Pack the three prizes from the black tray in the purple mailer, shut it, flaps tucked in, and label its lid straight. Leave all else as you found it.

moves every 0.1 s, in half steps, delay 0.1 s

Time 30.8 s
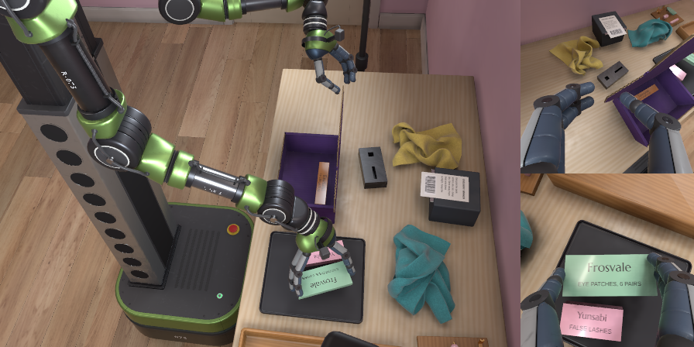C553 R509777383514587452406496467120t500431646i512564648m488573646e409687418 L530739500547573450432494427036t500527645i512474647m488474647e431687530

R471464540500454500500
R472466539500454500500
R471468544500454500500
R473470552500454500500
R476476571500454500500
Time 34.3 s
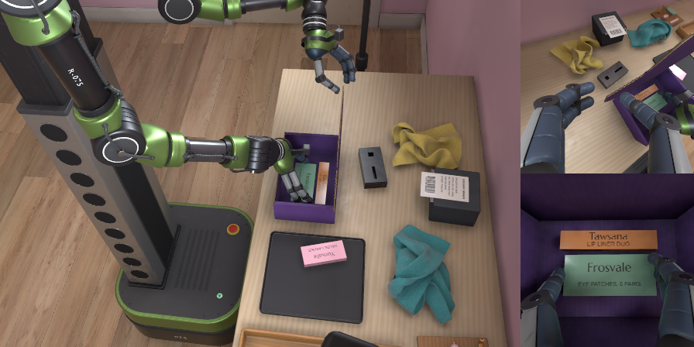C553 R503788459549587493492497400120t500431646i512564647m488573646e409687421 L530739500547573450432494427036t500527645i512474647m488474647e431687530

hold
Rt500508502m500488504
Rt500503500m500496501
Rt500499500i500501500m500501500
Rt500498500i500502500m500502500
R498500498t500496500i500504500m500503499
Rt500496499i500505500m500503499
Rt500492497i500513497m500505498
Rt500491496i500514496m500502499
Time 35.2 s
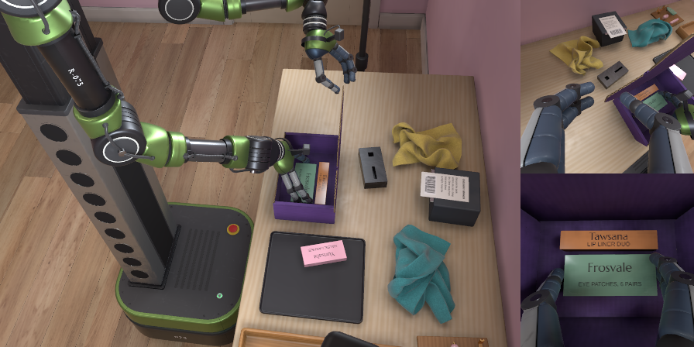C553 R503788459550587493492496400126t500427646i512568647m488577645e409687421 L530739500547573450432494427036t500527645i512474647m488474647e431687530

Rt500494498i500513496
Rt500498499i500504498m500499500
Rt500501500i500498500
Ri500496501
R498496500
R498484500
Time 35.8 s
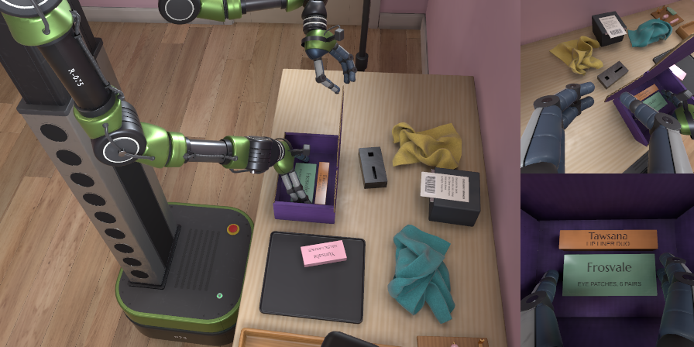C553 R503788459549587493492496400126t500420643i512579644m488578644e409687421 L530739500547573450432494427036t500527645i512474647m488474647e431687530

R496470501
R496462501
R494466499
R496476499
hold
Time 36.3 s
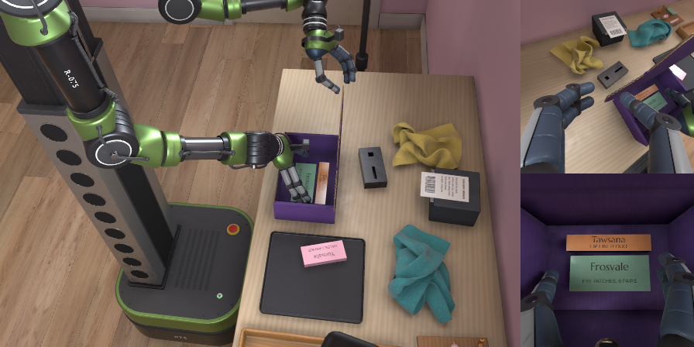C553 R502783459549587493492496400126t500421643i512578644m488578644e405687420 L530739500547573450432494427036t500527645i512474647m488474647e431687530

hold
hold
R496472501t500502501i500496502m500497502
R491442497t500509503i500488503m500489503
R485414484500498500500
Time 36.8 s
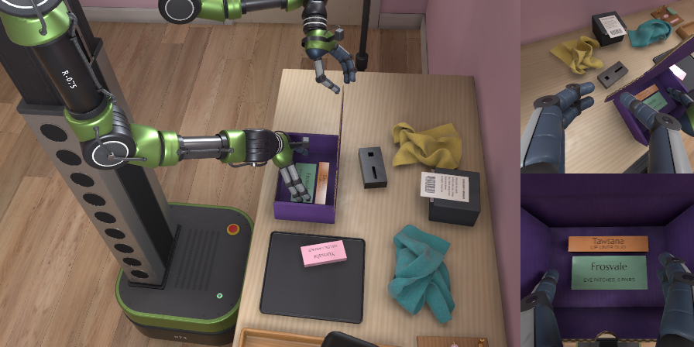C553 R502780459549587493492496400126t500421643i512578644m488578644e404687419 L530739500547573450432494427036t500527645i512474647m488474647e431687530

R485406464500496500500t500510502i500489501m500490501
R491428428498492498500t500513501i500488500m500488500
R498462399498490498500t500512500i500489500m500489500
R503488380498488500500t500511500i500489500m500488500
R504500373498488500500t500510500i500496500m500495500
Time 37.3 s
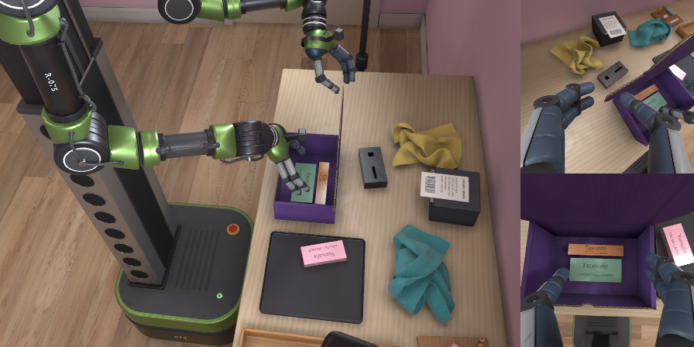C553 R500764449550587495496496400105t500438646i512559647m488560647e392686417 L529739500547573450432494427036t500527645i512474647m488474647e431687530

R506502371498486500500t500504500i500496500m500495500
R506504371496486499500t500504500i500497500m500496500
R510508374496484499500t500501500i500499500m500498500
R515520379496482501500t500505500i500496500m500496500
R533542399494474501500t500501500i500499500m500499500
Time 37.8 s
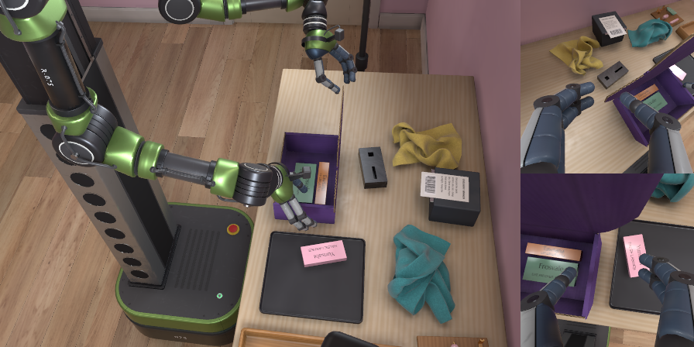C553 R501765420551586499507495400089t500446646i512553647m488552647e395687422 L530739500547573450432494427036t500527645i512474647m488474647e431687530

R549564422494468501500t500505500i500496500m500495500
R547570453494472501500t500499500i500500499m500499500
R532562474496482501500i500500499m500501500
R512540490i500501500m500502500
R502516498498496500500
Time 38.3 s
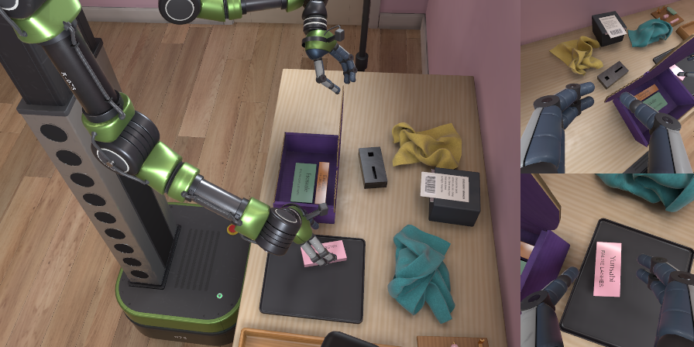C553 R510777404550586507527492404084t500449646i512550646m488550647e417686414 L530739500547573450432494427036t500527645i512474647m488474647e431687530

hold
hold
hold
R506524501t500503500i500496500m500496500
R511544502t500511500i500488500m500488500
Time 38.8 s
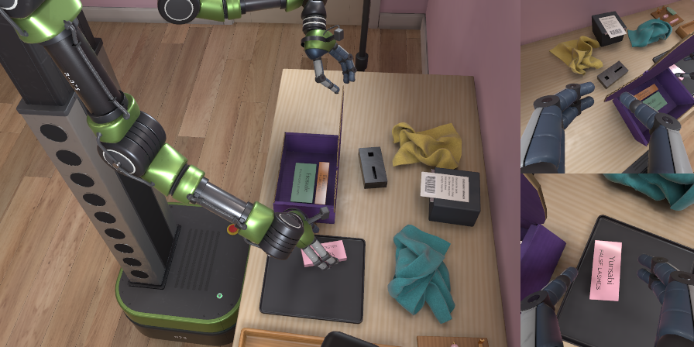C553 R510779404550587507528491405086t500448646i512551647m488551647e419686413 L529739500547573450432494427036t500527645i512474647m488474647e431687530

R509550503i500488500
R500540502t500511500i500488500m500488500
R496522501t500511500i500488500m500488500
Rt500512500i500488500m500488500
R496510499t500512500i500494500m500494500
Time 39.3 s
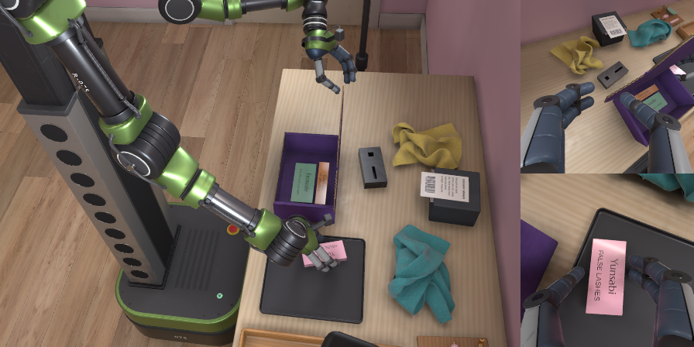C553 R512787405550586508529492404061t500459646i512537647m488537647e427684410 L530739500547573450432494427036t500527645i512474647m488474647e431686530

Rt500511500i500495500m500495500
Rt500505500i500497500m500495500
Rt500502500i500498500m500498500
Rt500506498i500496499m500495499
Rt500511497i500493498m500493498
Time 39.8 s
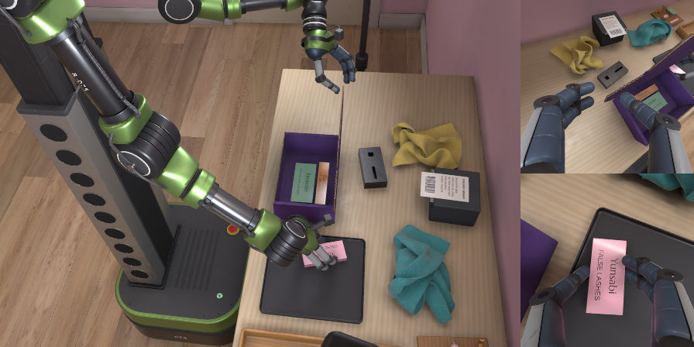C553 R512787405550586508528492404046t500467646i512529647m488531647e427684410 L530739500547573450432494427036t500527645i512474647m488474647e431687530

Rt500512497m500492498
Ri500492498m500492499
hold
R494504501m500491499
R484480503
R470454505
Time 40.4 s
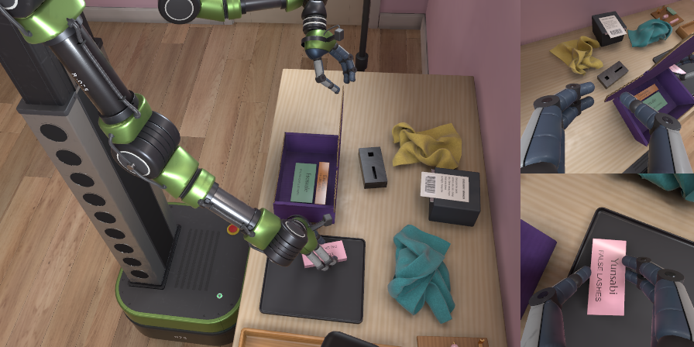C553 R512787404550586507528491405043t500469644i512529646m488531646e427684410 L530739500547573450432494427036t500527645i512474647m488474647e431687530

R452424517500504500500
R437410536500510500500
R446410564500518500500
R469418589500524500500
R489442612500524500500
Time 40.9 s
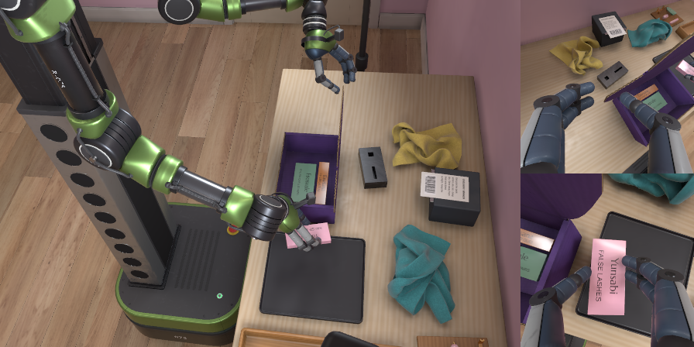C553 R502771412549587503521491403043t500470644i512529646m488531646e406687419 L529739500547573450432494427036t500527645i512474647m488474647e431687530

R500466624500520500500
R501486632502516498500
R501496632502514498500
R499500632502514498500
R500500628502512498500
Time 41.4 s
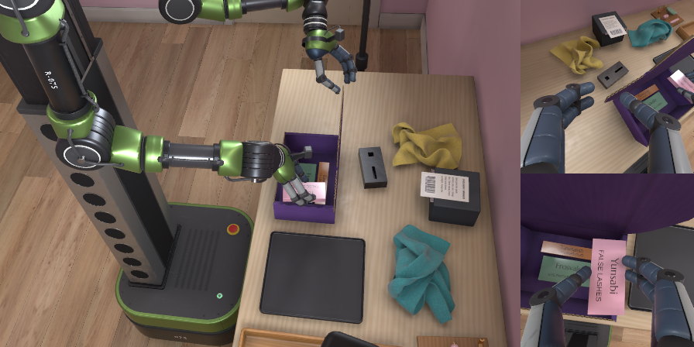C553 R502766439549587495507490401043t500470644i512529646m488531646e395687419 L530739500547573450432494427036t500527645i512474647m488474647e431687530

R500498612504510497500
R499500587504506499500
R499500551502504500500
hold
hold
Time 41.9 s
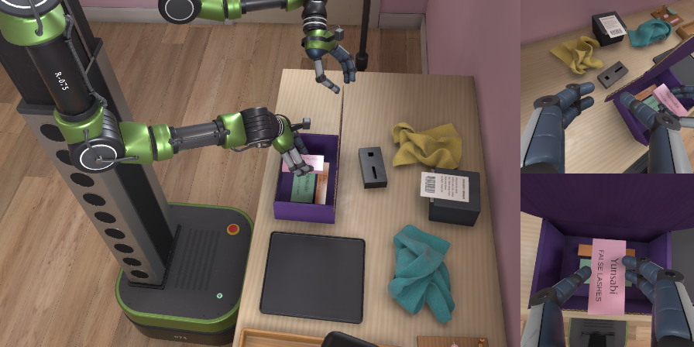C553 R503766459549587492500491400043t500470644i512529646m488531646e399687417 L530739500547573450432494427036t500527645i512474647m488474647e431687530

R498498500502500500500
hold
hold
R506528497
R513558496
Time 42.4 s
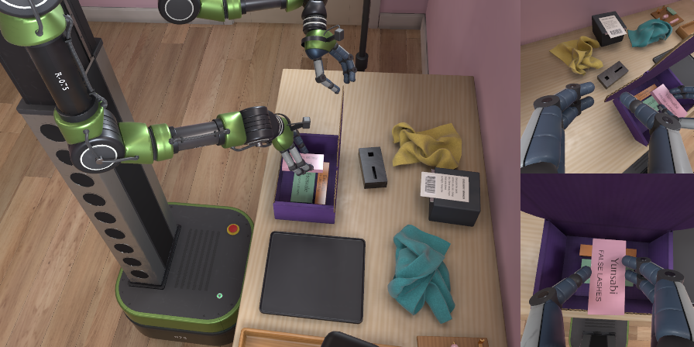C553 R503766460549587492500491400043t500470644i512529646m488531646e399687417 L530739500547573450432494427036t500527645i512474647m488474647e431687530

R515580495
R512580498
R506568499
R500552500
R498528498
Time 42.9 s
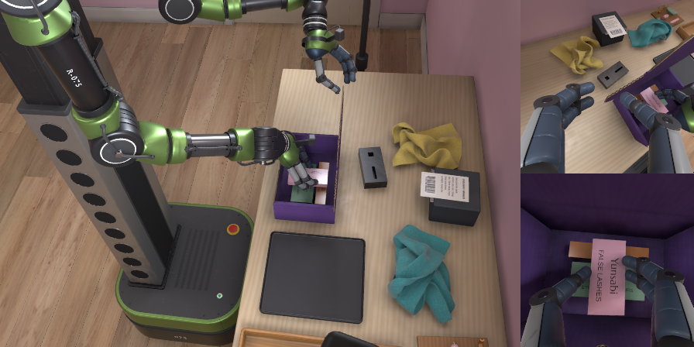C553 R506782459549587492500491400043t500470644i512529646m488531646e408687421 L530739500547573450432494427036t500527645i512474647m488474647e431687530

hold
R496506499
hold
hold
Rt500506499i500494499m500493498
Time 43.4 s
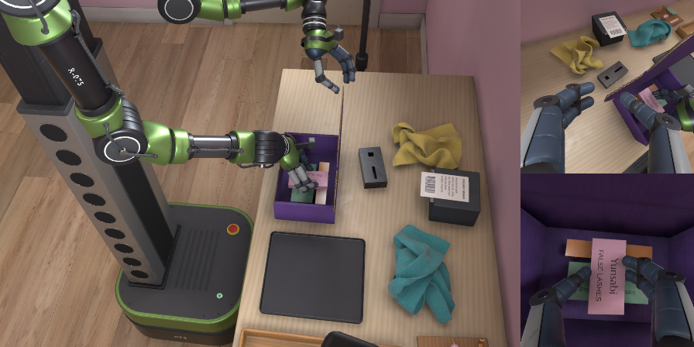C553 R506784459550586492500491400043t500470644i512529646m488530646e410687422 L530739500547573450432494427036t500527645i512474647m488474647e431687530

Rt500502500i500498500m500498500
Rt500499500i500501500m500501500
Rt500498500i500502500m500503500
R496502499t500497500i500504501m500504500
Rt500496500i500505501m500504500
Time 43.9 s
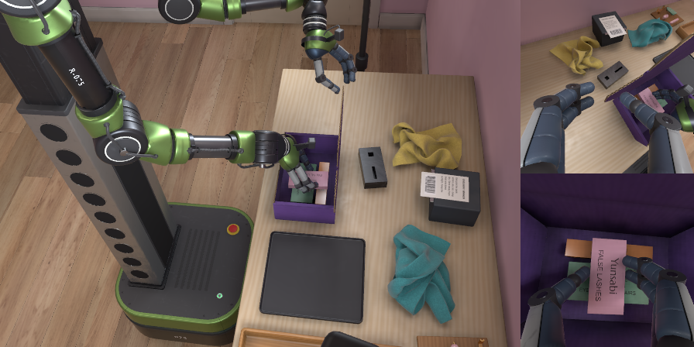C553 R506784459550586492500491400046t500467645i512529645m488532646e410687422 L530739500547573450432494427036t500527645i512474647m488474647e431687530

Rt500495500i500509501m500505500
Rt500495500i500510501
Ri500509501
R498500500t500497501i500505501
Rt500497501i500500501
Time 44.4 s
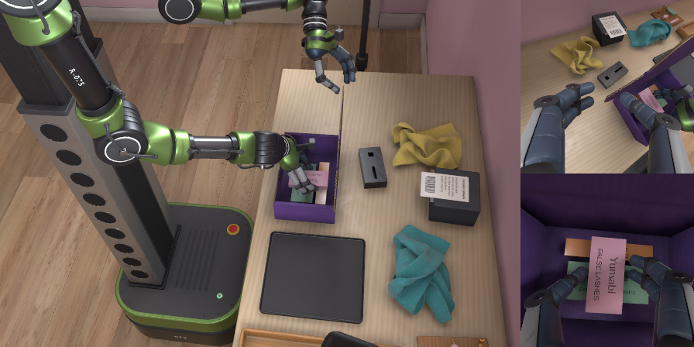C553 R506784459549587492500491400059t500463645i512540646m488537646e410687422 L530739500547573450432494427036t500527645i512474647m488474647e431687530

Rt500497501i500498500
R498498500t500497501i500497500
R496484501t500497501
R494468501
R492460501t500499500
R494462499t500501499
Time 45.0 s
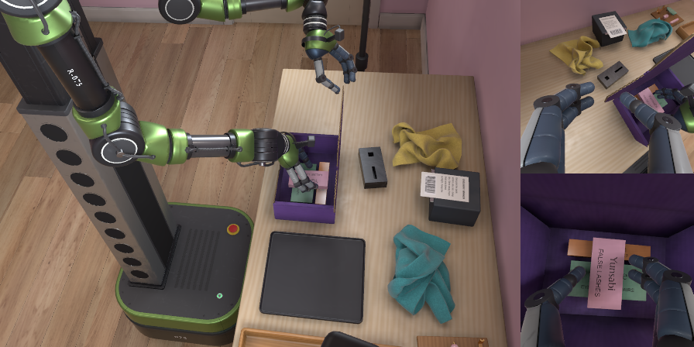C553 R505781459549587492500491400061t500459646i512538647m488538646e409687421 L530739500547573450432494427036t500527645i512474647m488474647e431687530

R494476499
hold
hold
hold
R499468496t500508500i500492500m500492500
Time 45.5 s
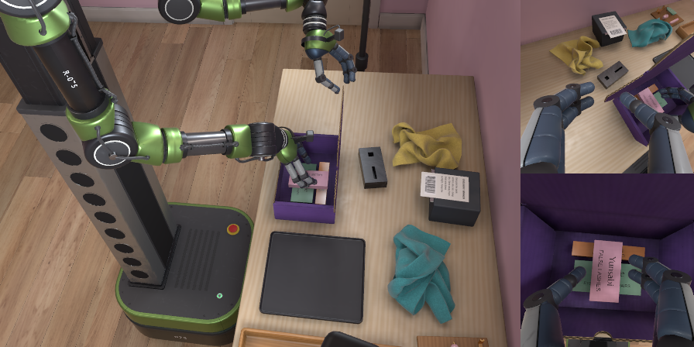C553 R505777459549587492500491400060t500461645i512538647m488538646e405687420 L530739500547573450432494427036t500527645i512474647m488474647e431687530

R498436488502498498500t500512500i500488500m500488500
R498408464503492495500t500502500i500499500m500499500
R497402438507486493500t500504499i500496499m500497499
R498410409508478490500t500503500i500496500m500497500
R499422391510474488500t500503500i500496500m500497500
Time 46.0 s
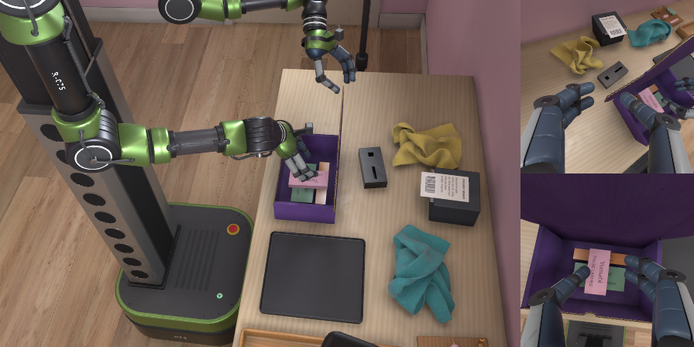C553 R505762452552586498505494400046t500468645i512532647m488531646e398687418 L530739500547573450432494427036t500527645i512474647m488474647e431687530

R501432382512472488500t500506499i500495499m500495499
R503434380514472485500t500502500i500498500m500498500
R501436378514472485500t500502500i500497500m500498500
R503438380512472486500t500505499i500495499m500496500
R518446395512474488500t500501500i500499500m500499500
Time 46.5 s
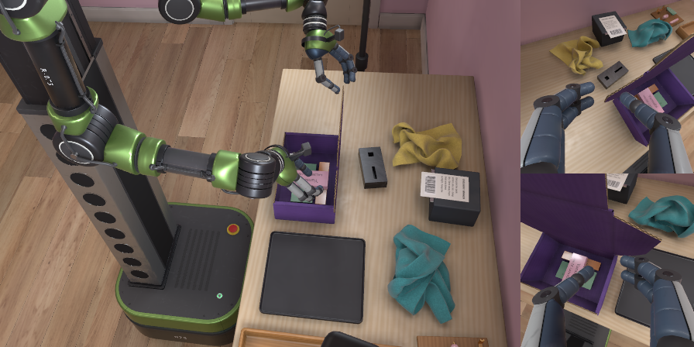C553 R505746426559579518527503404036t500473645i512526647m488527646e394687422 L530739500547573450432494427036t500527645i512474647m488474647e431687530

R538456414510476488500t500505499i500496499m500496499
R551472444507482493500t500498502i500502501m500501501
R554486470505488495500t500498501
R537494491m500502501
hold
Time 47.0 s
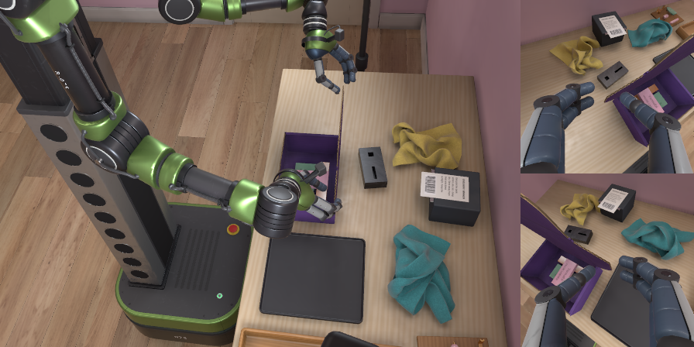C553 R514739412560573533541507409034t500474645i512525647m488526647e410687417 L530739500547573450432494427036t500527645i512474647m488474647e431687530

Rt500499500
R498498500
hold
R500500502 L499500496
R509506517500498500500 L502504479500498500500
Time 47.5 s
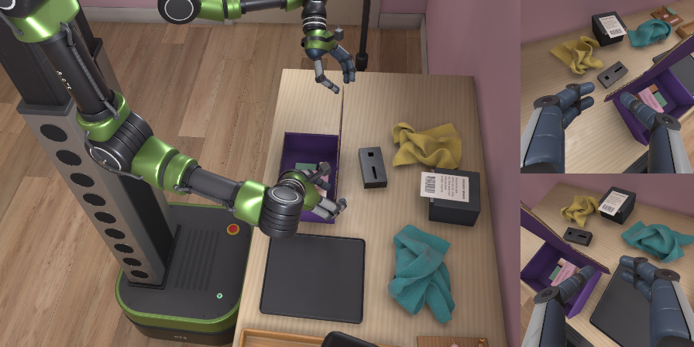C553 R515739412560573533542507409036t500473645i512526647m488526647e412687415 L530739500547573450432494427036t500527645i512474647m488474647e431687530

R518510533 L503510461500496502500
R519512549 L501512447
R514510554500502500500 L496510446500496502500
R506506544501510504500 L491504461499490506500
R497502527504518509500 L490500477498482511500
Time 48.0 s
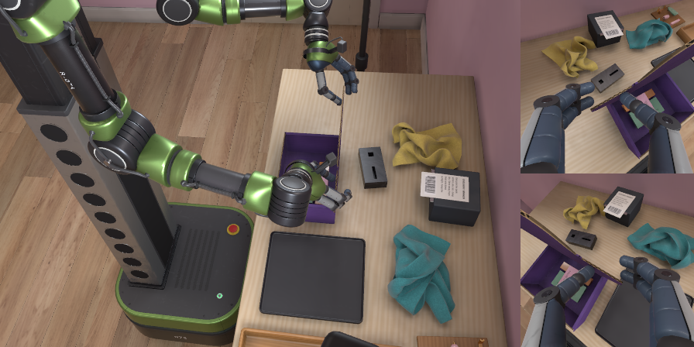C553 R519741421560573533541507409036t500473645i512526647m488526647e413687416 L530741491547574451434493425036t500527645i512474647m488474647e430687529

R492500514504528513500 L488498490499472514500
R489498508507534517500 L489500494499466518500
R489500508505538517500 L487500496499462518500
R489500508505540517500 L487502496499460518500
R489502508505542517500 L487502494499460516500
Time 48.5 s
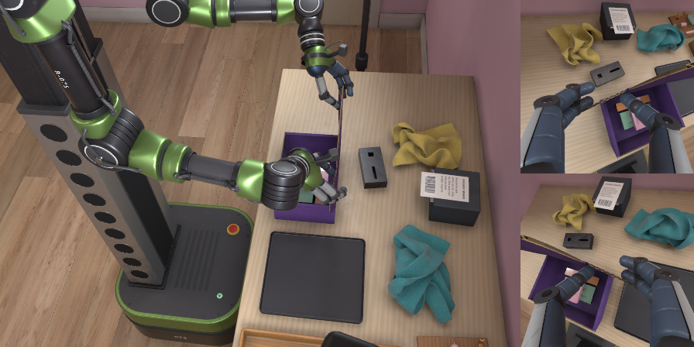C553 R518742424557579522518514403036t500473645i512526647m488527647e408687418 L528741489547579462454485412036t500527645i512474647m488473647e425687528

R489502508507542515500 L487502494499458516500
R490502510509542515500m500498499 L487502494497458515500m500502499
R490502512510542512500m500497499 L489502494495458515500m500503499
R492502512512542512500 L488502492492458514500
R490504514512542510500 L488504488492460514500t500501501
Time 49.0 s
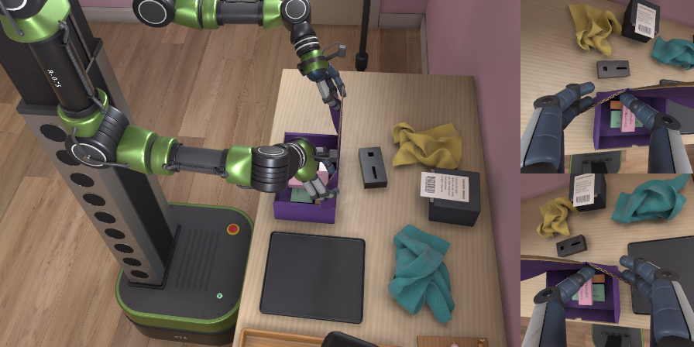C553 R516742425552585509484520403036t500473645i512526647m488528647e401687420 L525742488547585476486480403036t500526645i512474647m488473646e417687529

R491502518512540510500m500496500 L485504484492462514500m500503500
R490502522512536510500 L485502482492466512500
R492500526512524508500 L484500478492476510500m500504500
R493502528509514506500m500495499 L486500476492488510500t500502500
R495502529507502505500m500494499 L485502474495500507500t500501500
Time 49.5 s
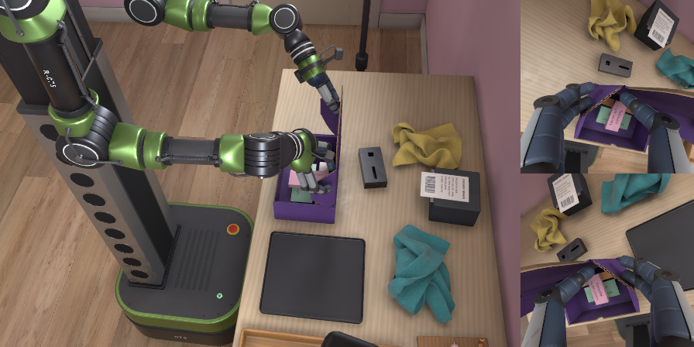C553 R514743429547588504458525413037t500473645i512526647m488529647e396687420 L523743484543588482513474404037t500527646i512474647m488472647e413687530

R495502529505494503500 L489502473499506504500m500506499
R498500521m500494499 L493500481t500499500
Rm500493499 Lm500506499
R499500504500498500500 L498498498498502500500
Rm500494499
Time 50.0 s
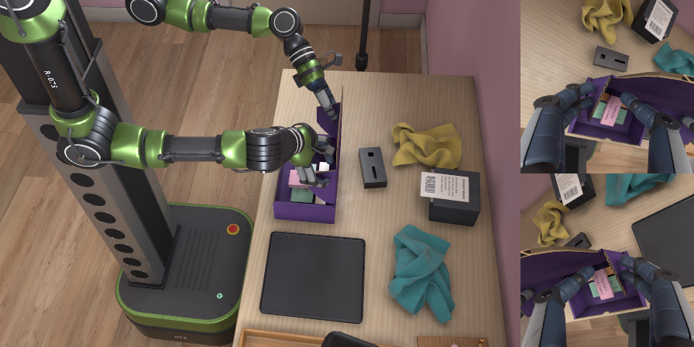C553 R513743434545589507459527413036t500473645i512526647m488526647e396687420 L521743480540589481512474404036t500527646i512474647m488474647e414687531

Lm500505499
L498500498
Rm500496499
R498498500t500505500i500494500m500498500 Lt500494500i500505500m500502500
Rm500499500 Lm500501500
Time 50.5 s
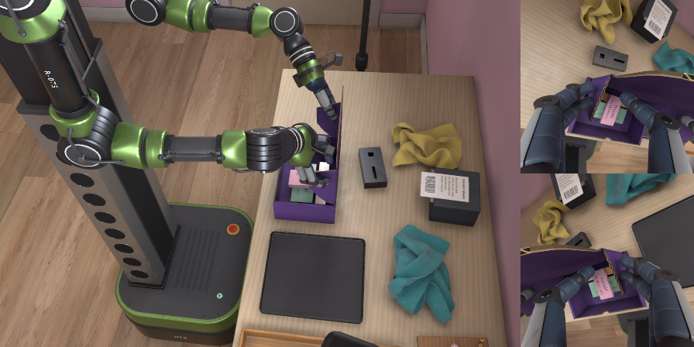C553 R513743434544589507460526412035t500473645i512526647m488525647e396687420 L521743480540589480511473404035t500527646i512474647m488474647e414687530

Rt500505500 Lt500494500i500505500m500501500
Rt500505500i500494500m500499500 Lt500494500i500505500m500501500
Rt500505500i500494500 Lt500494500i500505500m500501500
Rt500505500i500494500 Lt500494500i500505500
Rt500505500i500499499 Lt500494500i500501500
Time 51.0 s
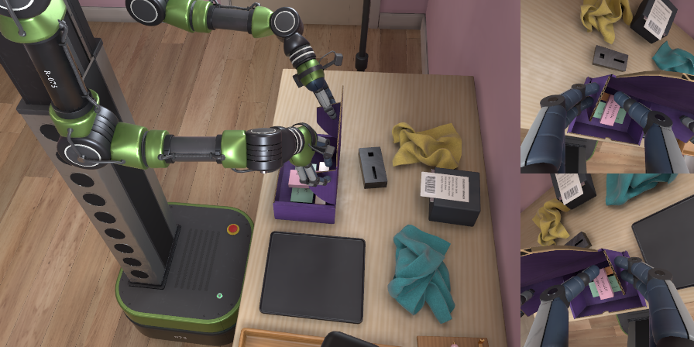C553 R513743434544589507460527412024t500481645i512518647m488526647e396687420 L521743480540589480511473404023t500517646i512481647m488473647e414687530

Rt500505500i500500499 Lt500494500
Rt500505500 Lt500494500
Rt500505500 Lt500494500
Rt500505500 Lt500494500
Rt500505500 Lt500495497i500505498m500506498
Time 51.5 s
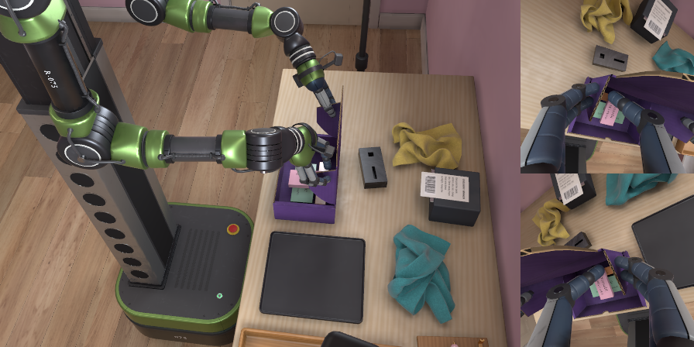C553 R513743434544589507460527412018t500487645i512519647m488526647e396687420 L521743480540589480511473404015t500510646i512481647m488473647e414687530

Rt500505500 Lt500488493i500512496m500513497
Rt500501500 Lt500481488i500519493m500520494
Rt500505497i500494498m500493498 L498498500t500482488i500520492m500520493
Rt500512493i500487496m500486496 Lt500484490i500518492m500518493
Rt500520487i500480492m500480493 Lm500517494
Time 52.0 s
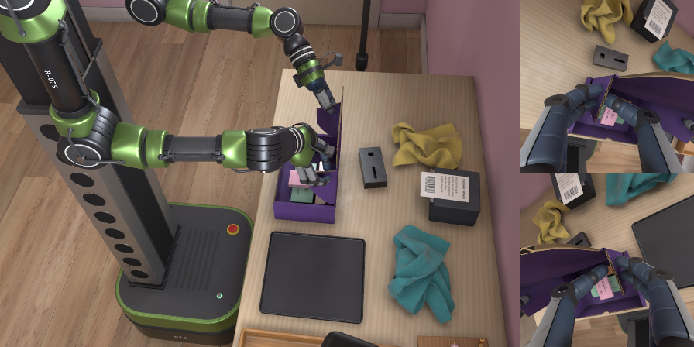C553 R513743433544589507460526412010t500494644i512518646m488525647e396687420 L521743481540589480511473404000t500500641i512487645m488480645e414687530

Rt500518488i500481492m500481493
Rt500515491i500482493m500483494
hold
R492500503501500496500 L494500499499500496500
R483504505502500489500 L484504501496500491500
R472510505503498481500 L472510503493502483500
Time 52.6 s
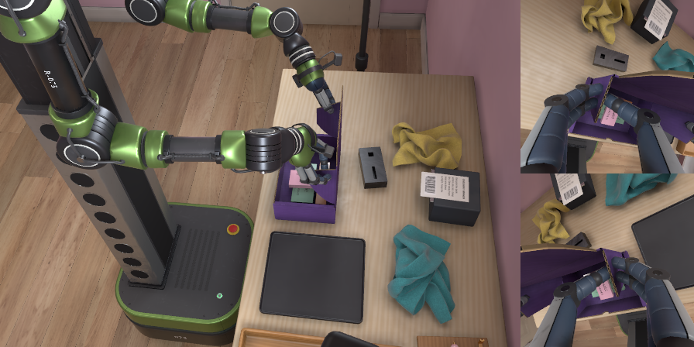C553 R513743433545589507460527412000t500500641i512514645m488518645e396687420 L521743481541589480511473404000t500499641i512487645m488481645e413687531

R465512506504498475500 L464512504488502478500
R459516507503496471500 L458516505487504472500
R453522508504496465500 L452522506486504468500
R450530507503494461500 L451530509485506464500
R450536507503494459500 L449536509483506462500
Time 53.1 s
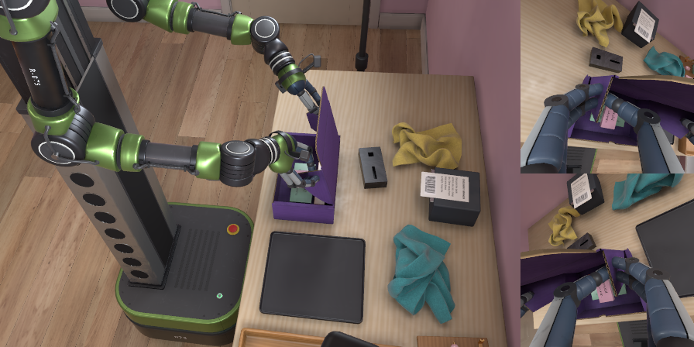C553 R505746435563577509469536412000t500500641i512514645m488518645e384685421 L513746482557577472503464407000t500500641i512486645m488481645e402685533

R452540506503492459500 L451540509485508460500
R456544506503492459500 L455544508485508460500
R460548505503492459500 L461548507485508462500
R464550504503492459500 L465550506485508462500
R470552503501490459500 L468552506487510462500
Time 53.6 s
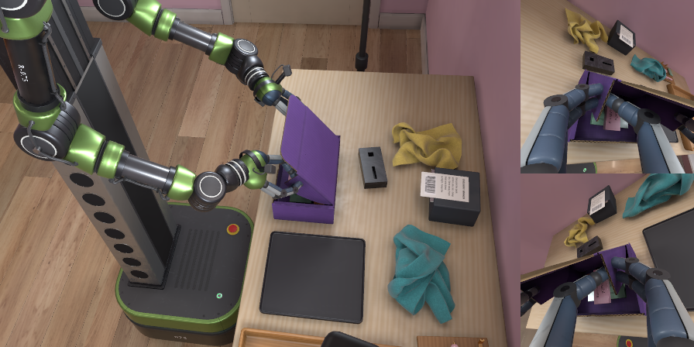C553 R495754436583554514487544411000t500499642i512513645m488518645e377683423 L503754484575554461485456411000t500500642i512487645m488481645e394683533

R476554502499490460500 L474554505489510461500
R480550504500490464500 L480550504490510465500
R486542502499490472500t500517489m500486495 L486542502491508473500
R490528502501492482500 L492528501495508481500
R496516501500496490500 Lt500482489i500517494
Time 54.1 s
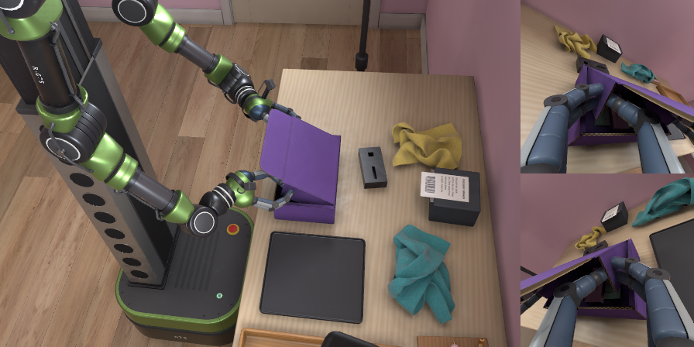C553 R490764437594529519505544410000t500498642i512513645m488518645e388686423 L498764485584529453468456416000t500501642i512487644m488481645e405686530

L498506498
hold
hold
R498500498t500515491i500487495m500488496 L498500502t500485491i500513495m500512496
R497500496t500506497i500495499m500496499 L499500504t500494497i500505499m500505499
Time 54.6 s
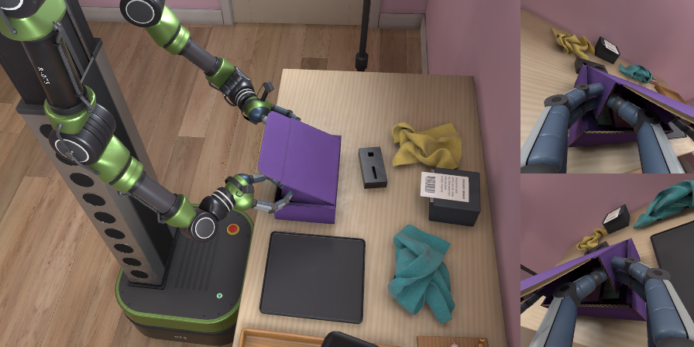C553 R490765437595526519506543410000t500498642i512513645m488518645e393686423 L498765485584526452466457417000t500501642i512487645m488482645e410686529

R497500492t500499500i500501500m500501500 L499500508t500501500i500499500m500499500
R498500488t500498500i500503500m500502500 L500500510t500502500i500497500m500498500
R496500487t500497500i500504500m500503500 L500500514t500503500i500496500m500497500
R494498487t500497499i500505500m500503499 L499500514t500503499i500495500m500497499
R490496492t500481501i500512501m500511501 L494496511t500519500i500487501m500489500
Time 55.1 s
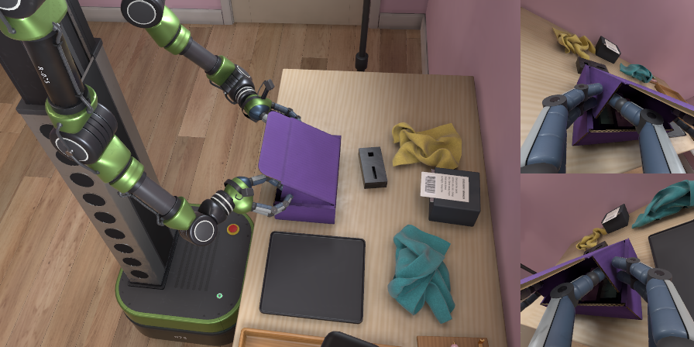C553 R489765435594526520507543410006t500494643i512515645m488521646e393686423 L498765487583526451465457417006t500505644i512485645m488479646e410686528

R487496496t500478501i500510501m500509501 L487494508t500523500i500489501
R484496499t500477501i500507501m500506501 L485494505t500524500i500493501m500494501
R484494501t500491501m500499501 L485496505t500509501i500498501m500501501
Rt500500501m500496500 Lt500500501m500505501
L494498501
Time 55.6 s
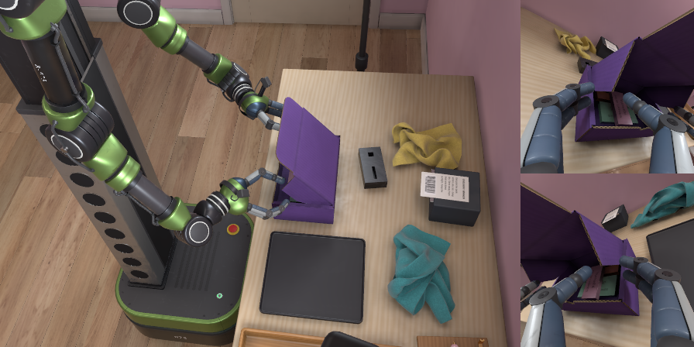C553 R487764434594526520507544410040t500470645i512525646m488529647e391686425 L495764489583526451465456417041t500531644i512474646m488470646e407686528

R498500500m500498500
Rt500501500 Lm500501500
Ri500501500
hold
hold
L500500500
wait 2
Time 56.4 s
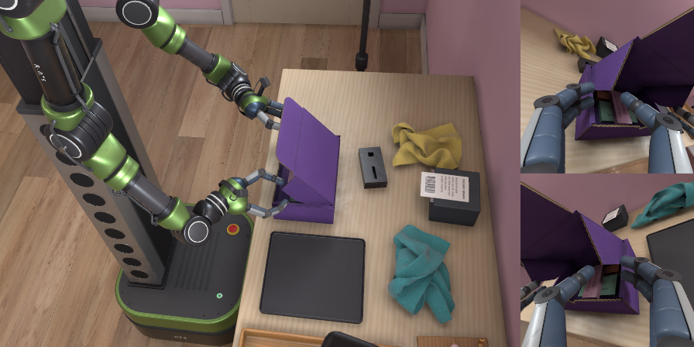C553 R486764434594526520507544410036t500473646i512526646m488526647e391686425 L495764489583526451465456417036t500527645i512474647m488474647e407686528

hold
R494492503492498499500t500504500i500497500m500496500 L510488523500510500500t500504500i500495500m500495500
R491486506482496499500i500496500m500495500 L521474549502520502500t500513500i500487500m500487500
R485478509471496499500t500504500 L536460577505532503500t500521500i500479500m500479500
R484472511463494498500t500506498i500496499m500495499 L541454592507538507500t500526500i500474500m500474500
